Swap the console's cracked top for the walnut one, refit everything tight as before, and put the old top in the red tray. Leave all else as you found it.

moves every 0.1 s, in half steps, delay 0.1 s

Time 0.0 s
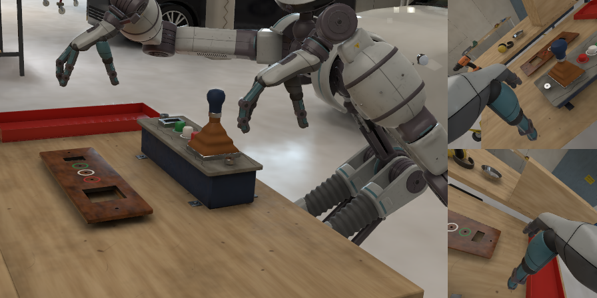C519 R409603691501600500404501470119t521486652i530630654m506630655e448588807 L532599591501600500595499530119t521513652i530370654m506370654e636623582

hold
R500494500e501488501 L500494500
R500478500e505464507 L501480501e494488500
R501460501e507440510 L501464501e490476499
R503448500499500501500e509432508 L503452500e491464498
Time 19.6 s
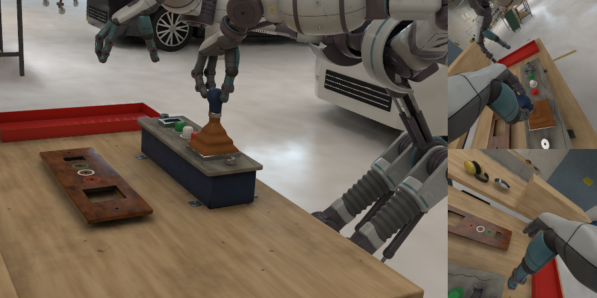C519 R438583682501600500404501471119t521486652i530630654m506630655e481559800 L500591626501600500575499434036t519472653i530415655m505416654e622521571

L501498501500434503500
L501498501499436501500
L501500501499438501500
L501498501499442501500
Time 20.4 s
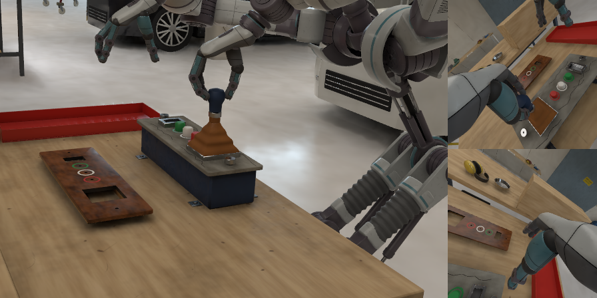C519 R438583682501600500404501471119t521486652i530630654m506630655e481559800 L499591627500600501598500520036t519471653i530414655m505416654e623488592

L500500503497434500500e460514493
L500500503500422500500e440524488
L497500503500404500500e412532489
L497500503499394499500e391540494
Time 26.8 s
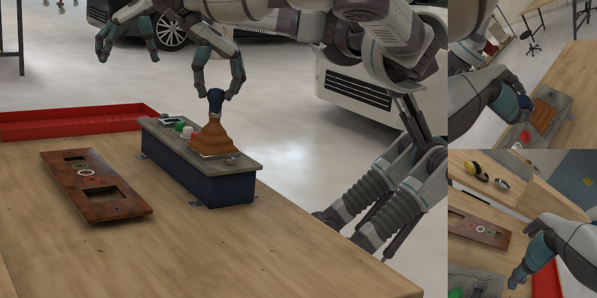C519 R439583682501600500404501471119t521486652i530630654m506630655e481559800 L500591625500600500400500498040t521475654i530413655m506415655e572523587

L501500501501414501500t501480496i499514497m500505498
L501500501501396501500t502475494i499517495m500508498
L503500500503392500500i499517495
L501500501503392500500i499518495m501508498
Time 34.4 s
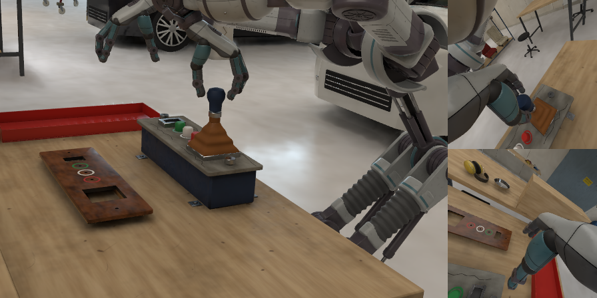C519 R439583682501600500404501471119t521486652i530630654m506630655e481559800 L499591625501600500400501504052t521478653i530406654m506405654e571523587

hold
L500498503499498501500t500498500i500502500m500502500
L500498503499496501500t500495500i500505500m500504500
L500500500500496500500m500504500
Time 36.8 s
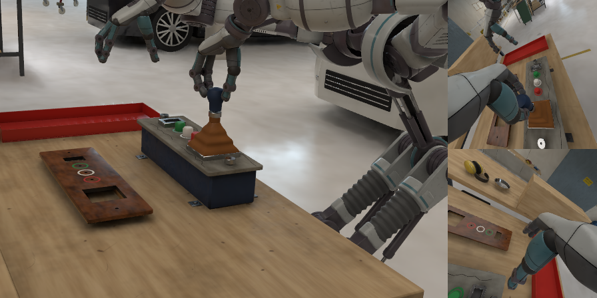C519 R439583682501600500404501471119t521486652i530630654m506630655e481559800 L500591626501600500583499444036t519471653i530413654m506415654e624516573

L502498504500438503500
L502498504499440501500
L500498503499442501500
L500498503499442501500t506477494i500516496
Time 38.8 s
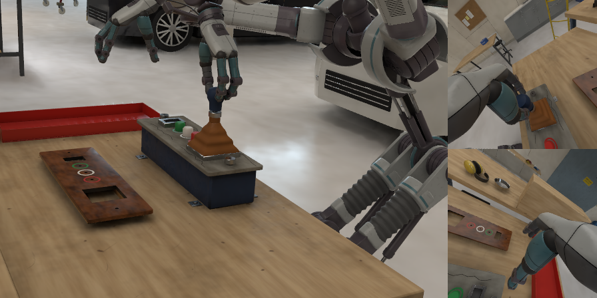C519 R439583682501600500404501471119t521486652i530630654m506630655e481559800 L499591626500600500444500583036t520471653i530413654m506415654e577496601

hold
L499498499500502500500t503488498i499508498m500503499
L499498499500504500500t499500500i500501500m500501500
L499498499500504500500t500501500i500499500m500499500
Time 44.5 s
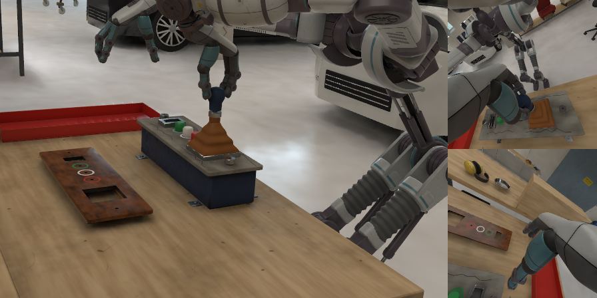C519 R438583682501600500404501471119t521486652i530630654m506630655e481559800 L500591626500600499443499418036t520472653i530414654m506416654e588524578

L504500501503392503500
L504500501503392503500
L503500503503394503500
L503498503503402503500
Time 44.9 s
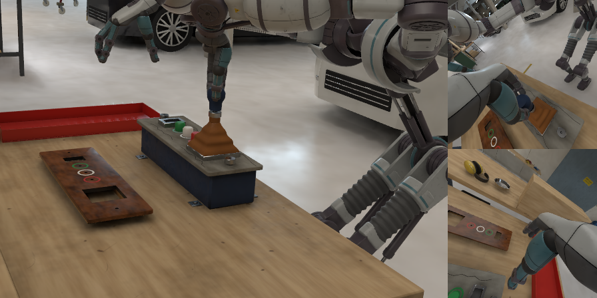C519 R438583682501600500404501471119t521486652i530630654m506630655e481559800 L500591626501600499520499402036t520471653i530414654m506416654e610525571

L503498503500412503500
L502500504500418503500e567464507
L502498504500426503500
L503498503500432503500
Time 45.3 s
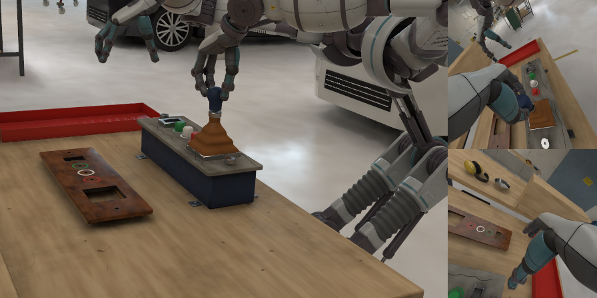C519 R438583682501600500404501471119t521486652i530630654m506630655e481559800 L500590626501600500576499435036t519471653i530414654m506415654e624517573

L502500504500434503500
L502498504499436501500
L502498504499440501500e495376582
L500498503499444501500t505477495m500508498
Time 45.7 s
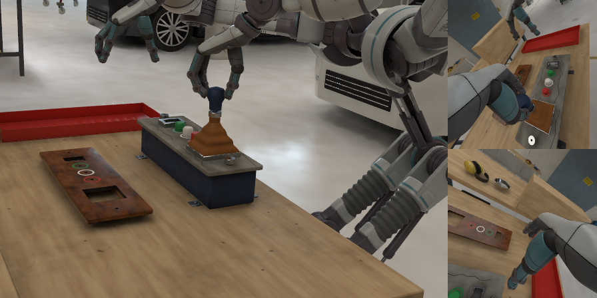C519 R438583682501600500404501471119t521486652i530630654m506630655e481559800 L499591626501600501598499479036t519471653i530413654m506415654e626496585

L500498503499446501500e476388597
L500498503497444500500e474428569
L500498503497442500500e476472529
L500498503499440501500e473500502
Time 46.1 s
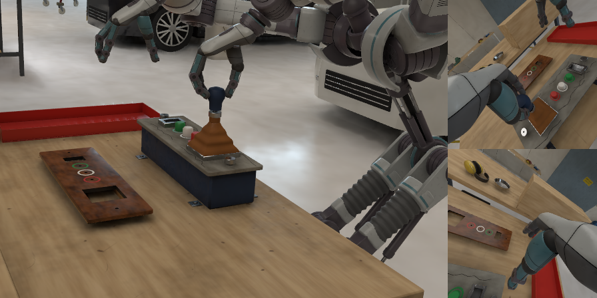C519 R438583682501600500404501471119t521486652i530630654m506630655e481559800 L499590627501600501598499521036t519471653i529413654m505415654e621482598

L500500503499438501500e464514492
L499500501497420500500e440526485
L497500503499402499500e413536485
L496500502499394499500e393546486
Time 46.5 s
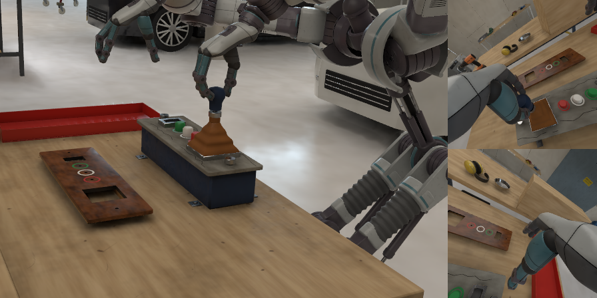C519 R439583682501600500404501471119t521486652i530630654m506630655e481559800 L499590626500600501572499569036t521471653i530413654m505415654e609487595

L496498502497392500500e385558486
L497498500499392499500e386564490
L499496499500392497500e399538515
L499494499500392497500
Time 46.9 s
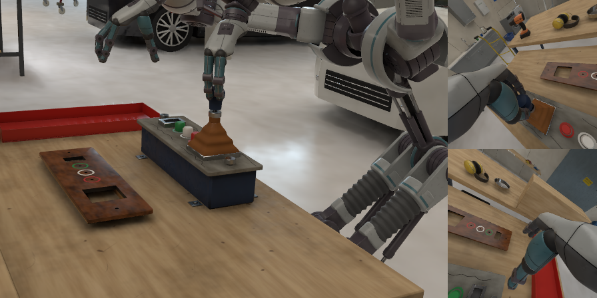C519 R438583682501600500404501471119t521486652i530630654m506630655e481559800 L499590626499600501499499600036t521471653i529413654m505416654e587498594

L499490501497400497500e430494544
L500492503497438497500
hold
hold
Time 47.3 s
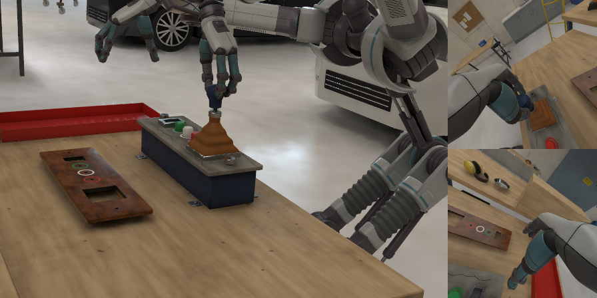C519 R438583682501600500404501471119t521486652i530630654m506630655e481559800 L499589626500600500445500583036t522471653i529413654m505416654e578498599

L500498500500500500500
hold
L499496499t502479495i500515497m501506498
L497474494500506500500t501481495i500514497
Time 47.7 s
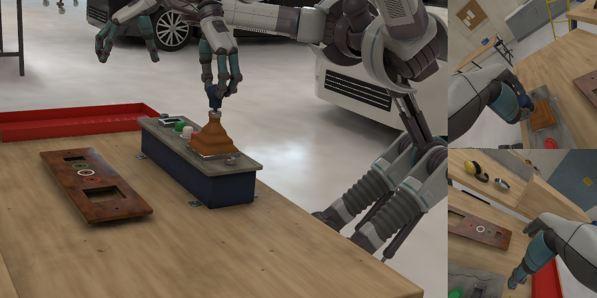C519 R438583682501600500404501471119t521486652i530630654m506630655e481559800 L499589626500600500444500583036t522471653i530413654m505416654e578498600

L496454483500516500500t501482496i500513497m501505498
L488458445500534500500t501484496
L475474406500548500500m500505499
L470498382500554500500t501485497i499511498e559536442
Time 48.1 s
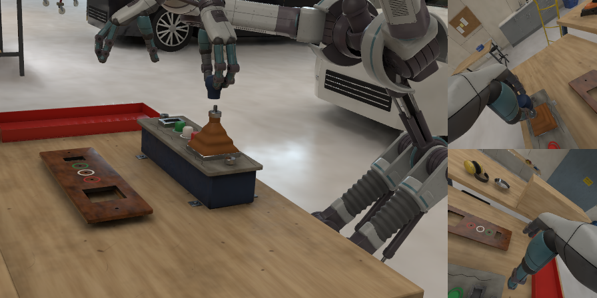C519 R438583682501600500404501471119t521486652i530630654m506630655e481559800 L497582620500600500456500590037t522471653i530413655m506416654e583496598

L467516377499558501500m500504499e561548437
L467532380499558501500
L470542388499558501500t500486497
L473560396499558504500
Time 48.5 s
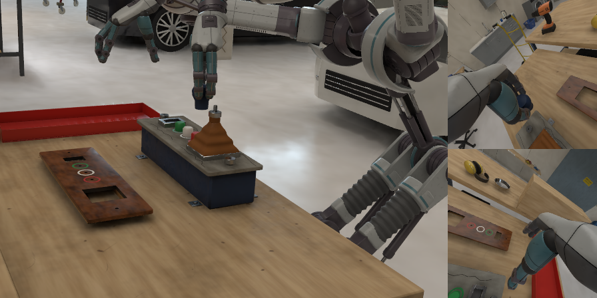C519 R438583682501600500404501471119t521486652i530630654m506630655e481559800 L490584595501600501496499600037t522472653i530413655m505416655e595505585

L475576406499558504500
L478594417500558503500
L480604430500558503500
L487614447499558504500
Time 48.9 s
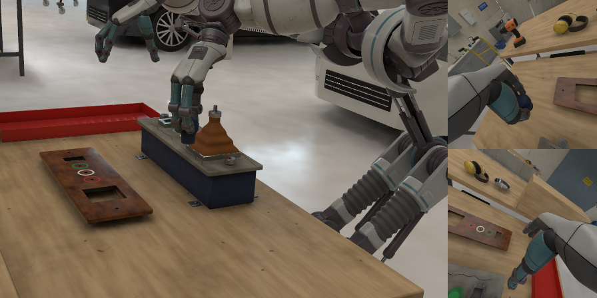C519 R439583682501600500404501471119t521486652i530630654m506630655e481559800 L484603572502600501544498590037t521472653i530413655m505416655e607523573

L490620461499558504500
L493624475500558503500e523572472
L496622483500554503500e515566478
L498602490500544503500e508550486
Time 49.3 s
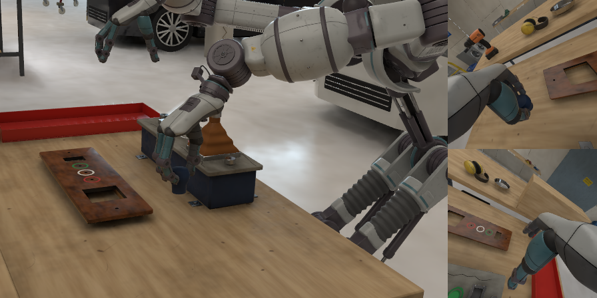C519 R438583682501600500404501471119t521486652i530630654m506630655e481559800 L482628565501600500577499563037t521472653i530413655m505416655e611537567

L500576497500532503500
L501550501501516501500
L501532501501504501500
L500514500
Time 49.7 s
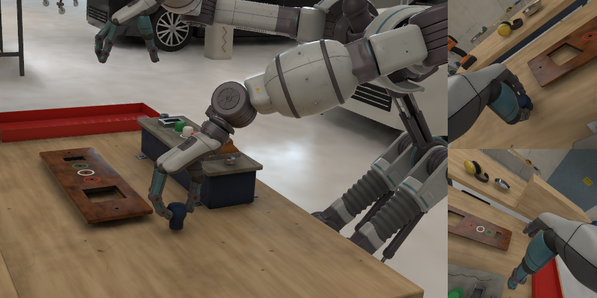C519 R438583682501600500404501471119t521486652i530630654m506630655e481559800 L482643564501600500588499547037t521472653i530413655m505416655e610541566

L500504500501500501500
Li500510498
L500504500
Lt501490498i500508498m501503499
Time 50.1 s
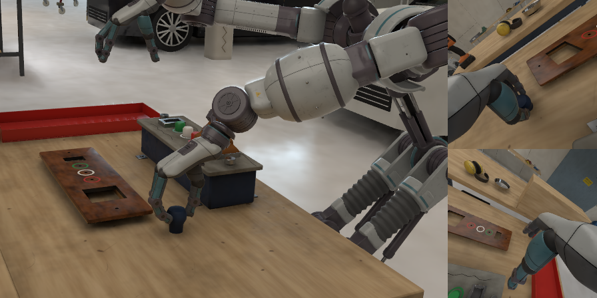C519 R439583682501600500404501471119t521486652i530630654m506630655e481559800 L482644564500600500588500547037t520472653i530413655m505416655e610542566

L500502503t500496500i500503500m500501500
L500500503t500501500i499500500m500499500
L501498501i499499500
Li500499500m500499500
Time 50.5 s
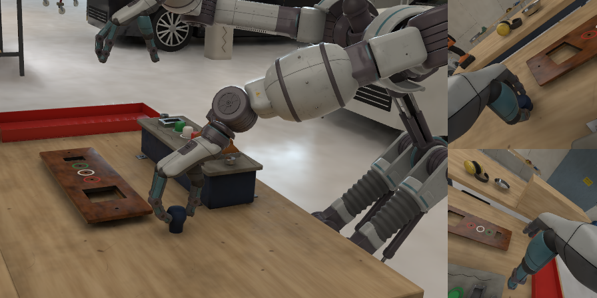C519 R438583682501600500404501471119t521486652i530630654m506630655e481559800 L482644564500600500588500547040t520474653i530412655m505415655e610542566

Lt501500500i500499500m500499500
L500494500t500503500i500497500m500497500
L500470500t500507500i500493500m500492500
L500440503t500506500
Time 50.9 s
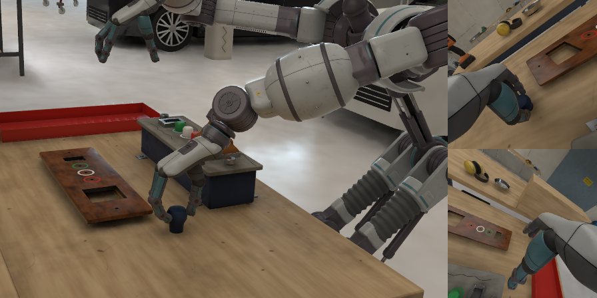C519 R438583682501600500404501471119t521486652i530630654m506630655e481559800 L482643564500600500588500547044t520476653i530410655m505412655e611541566

L502406510t501502500i500497500
L505386518t501499500i500500499
L510378534
L516384550e531472504
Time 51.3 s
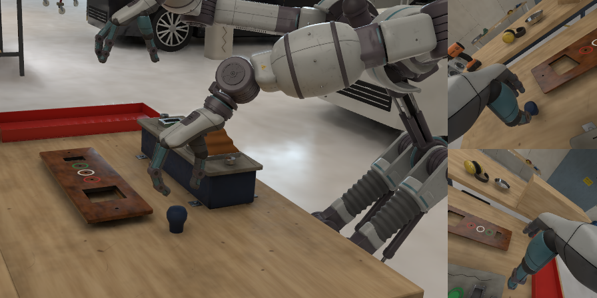C519 R438583682501600500404501471119t521486652i530630654m506630655e481559800 L482625566500600500588500547053t521479653i530405655m505406655e616536567

L520398573
L525414588
L527432604
L530448615
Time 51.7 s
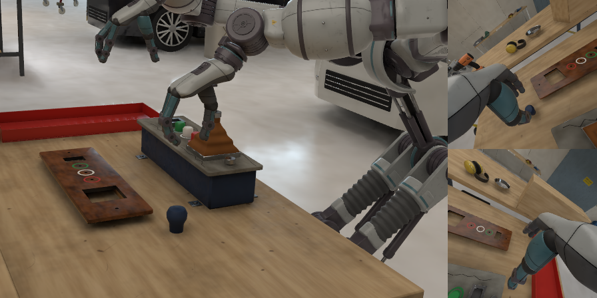C519 R438583682501600500404501471119t521486652i530630654m506630655e481559800 L487600583499600500588501547052t521478653i530406654m505406655e623528569

L533466620
L535478622e488470513
L535490625e478470515
L533506620
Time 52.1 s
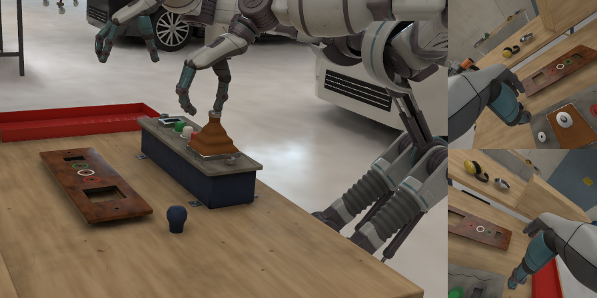C519 R438583682501600500404501471119t521486652i530630654m506630655e481559800 L494593609499600500588501547052t521478653i530406654m505406655e621521571

L524538592
L514564559
L507566525
L502550507
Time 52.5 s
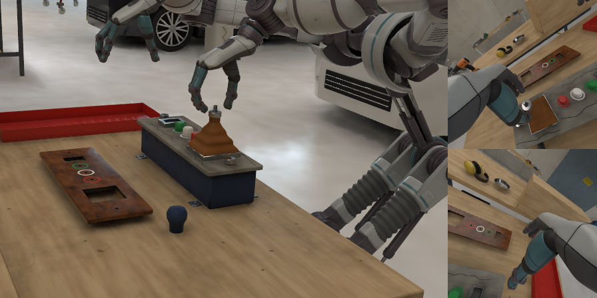C519 R438583682501600500404501471119t521486652i530630654m506630655e481559800 L499602627500600500588500547052t521478653i530406654m505406655e614519573

L500526500
hold
hold
hold
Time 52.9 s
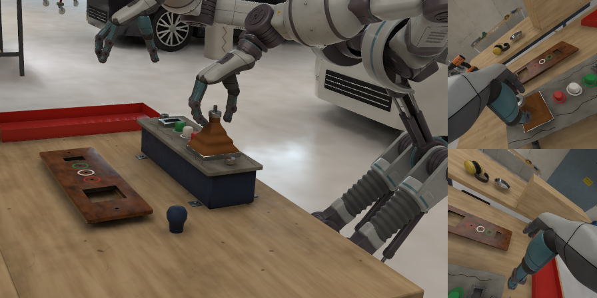C519 R438583682501600500404501471119t521486652i530630654m506630655e481559800 L499607627500600500588500547052t521478653i530406654m505406655e613519573

hold
hold
L501502499
L500502497
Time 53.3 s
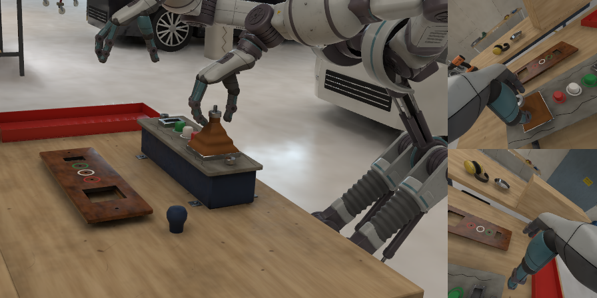C519 R438583682501600500404501471119t521486652i530630654m506630655e481559800 L499607627500600500588500547052t521478653i530406654m505406655e613520573

hold
hold
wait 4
L501498501t500496500i500503500m500504499
L503498503t500495500i500504500m500506499
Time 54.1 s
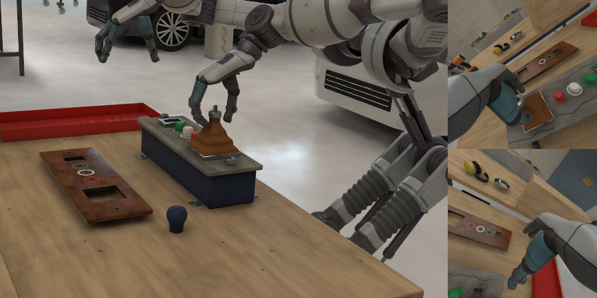C519 R438583682501600500404501471119t521486652i530630654m506630655e481559800 L499607626500600500588500547052t521478653i530406654m505406655e613520573

Lt500495500i500504500m500505500
Lt500496500i500504500m500504500
Lt500496500i500504500m500504500
Li500504500m500505500
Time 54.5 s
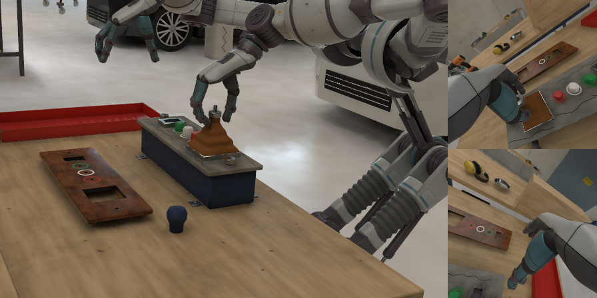C519 R438583682501600500404501471119t521486652i530630654m506630655e481559800 L499607627500600500588500547040t521473653i530411654m505413654e613520573

Lt500496500i500504500m500504500
Lt500496500i500504500m500504500
Lt500496500i500504500m500505500
Lt500496500i500504500
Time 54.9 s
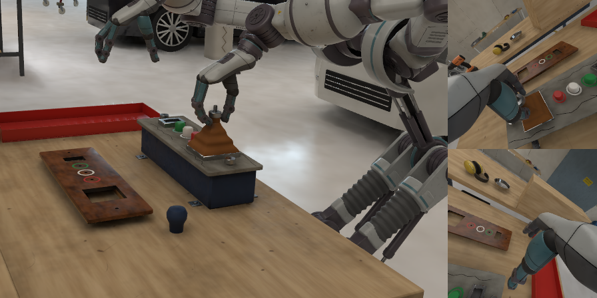C519 R438583682501600500404501471119t521486652i530630654m506630655e481559800 L499607627500600500588500547030t522468653i530416654m505418654e613520573

Lt500496500i500504500m500505500
Lt500496500i500504500m500505500
Lt500496500i500504500m501500500
Lt499500500i500504500m500498500
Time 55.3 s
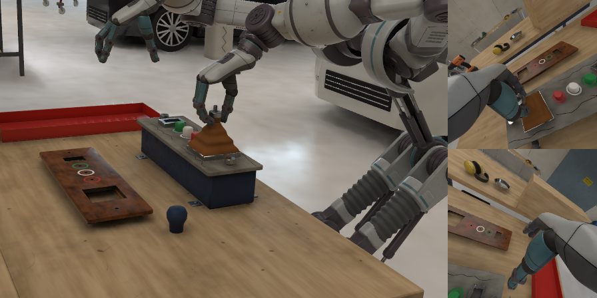C519 R438583682501600500404501471119t521486652i530630654m506630655e481559800 L499607627500600500588500547021t522464653i530421654m505423655e613520573

Li500504500
Lt500495499i500501500m500503500
Lt501487497i500505498m500505499
L500498500t502482495i500509497m500507498
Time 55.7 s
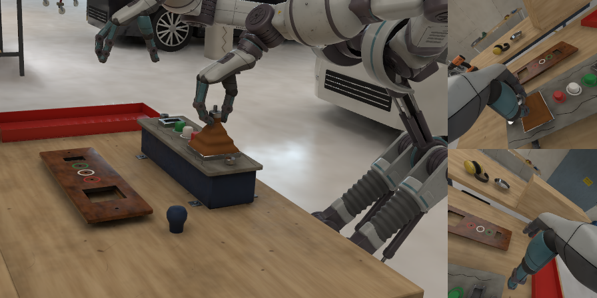C519 R438583682501600500404501471119t521486652i530630654m506630655e481559800 L499607627500600500588500547021t521464653i530423655m506422655e613520573

L500484500t502482495i500510497
L500464500m501507497
L500436500
L501414501i499510496e523478508
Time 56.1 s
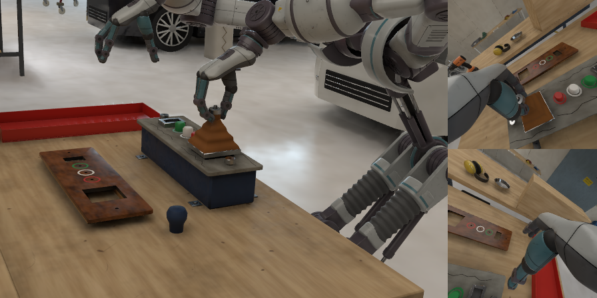C519 R438583682501600500404501471119t521486652i530630654m506630655e481559800 L499602627500600501588500547017t522461653i530424654m506423655e616517574

L501394501m500508497e523474510
L503386494e527470512
L507402466e540490501
L516432433e553520487
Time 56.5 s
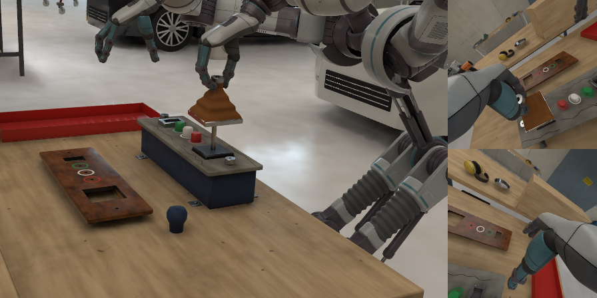C519 R438583682501600500404501471119t521486652i530630654m506630655e481559800 L500579626500600500588500547017t522461653i530424654m505423655e623513575

L520470402e560550474
L524500386e561568469
L526526383e560578471
L524538389e556578475
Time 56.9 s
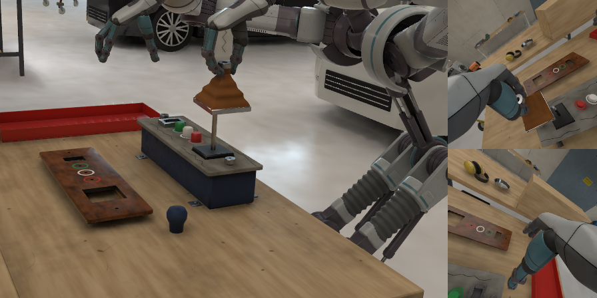C519 R439583682501600500404501471119t521486652i530630654m506630655e481559800 L504574604500600501588500547017t522461653i530424654m505423655e636527569

L521556400497500500500e547580478
L520570410e540578483
L517588423e533572487
L513598433e525568491
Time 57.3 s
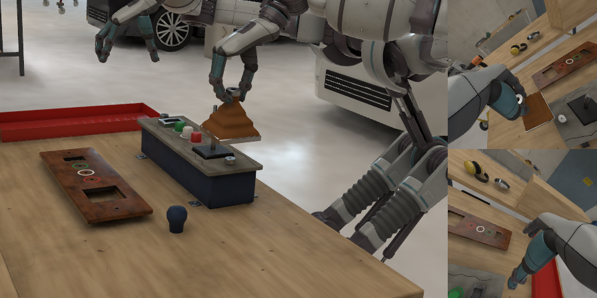C519 R438583682501600500404501471119t521486652i530630654m506630655e481559800 L509588583500600500588500547017t522461653i530424654m505423655e645544565

L509606452
L508612464
L505614477
L502610486
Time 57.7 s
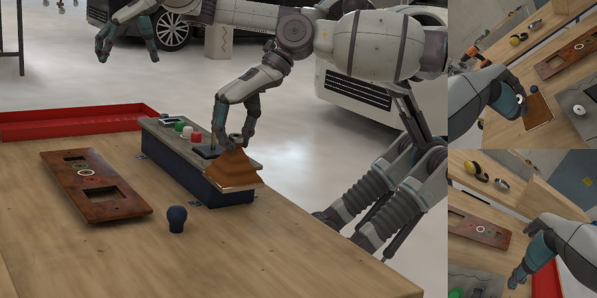C519 R438583682501600500404501471119t521486652i530630654m506630655e481559800 L512612572500600500588500547017t522461653i530424654m505423655e649554564

L501590493
L500568497
L500544500
L501526501
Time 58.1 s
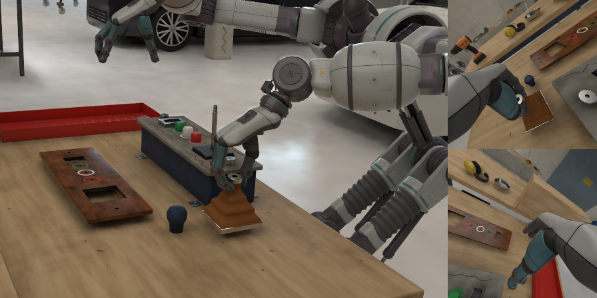C519 R438583682501600500404501471119t521486652i530630654m506630655e481559800 L512630571500600500588500547017t522461653i530424654m505423655e647556564

L501510501
hold
L500504500
hold
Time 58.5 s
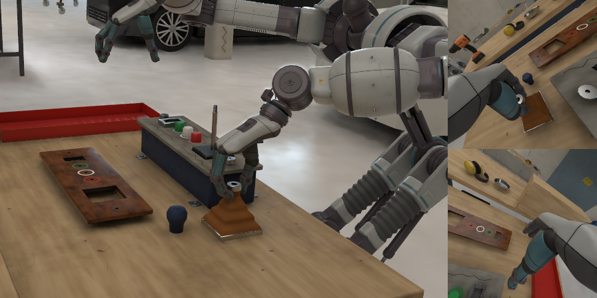C519 R439583682501600500404501471119t521486652i530630654m506630655e481559800 L512632571500600499588501547017t522461653i530424654m505423654e647556564

R503500500t500501501i500499501m500498500 Lt500487496i500507498m501505498
R525502499500498500500t500505501i500495501m500495500 L501502499t500496499i500502500m500502500
R552504499500494500500t500508501i500492501m500492500 L501500499t500501500i500499500m500499500
R579514500500492500500t500510501i500492500m500490500 L500498500
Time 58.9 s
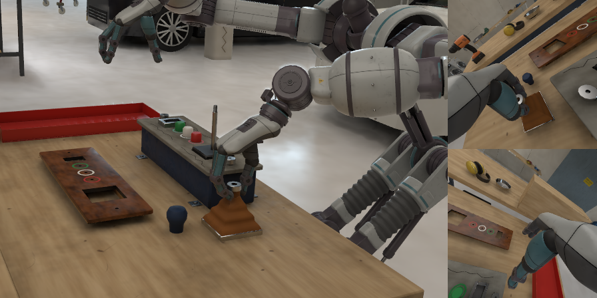C519 R442583682501600500405501469116t521489653i530623656m506627654e481559801 L512632571500600499588501547019t522462653i530424654m505423655e647556564

R599530499500490500500t500511500i500496498m500489500 L500498500i500499500m500499500
R595558498500488500500t500508500i500497498m500495500 Lt500501500i500499500m500499500
R579584500501488499500i500500499m500495500 Lt500503500i500497500m500497500
R557606501501490499500t500498499i500497500m500496500 Lt500507500i500492500m500492500
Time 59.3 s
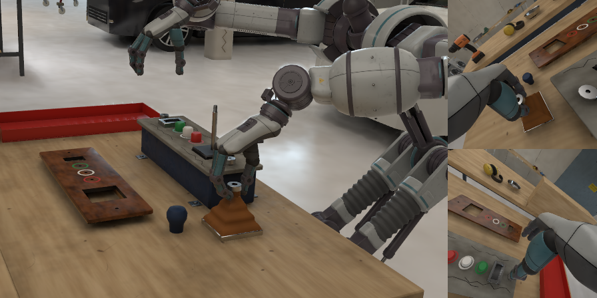C519 R464595682499600500408500461093t522502653i530616655m506615654e481566806 L512632571500600500588500547023t522464653i530421654m505421654e647556564

R537612499500490497500t500501500i500496500m500497500 L500498500t500509500i500489500m500490500
R520606499500490497500t500506500i500497500 L500480500t500507500
R510590501500490500500t500519500i500491501m500496500 L500456500m501496500
R504566501t499500500i500499500m500499500 L503428494
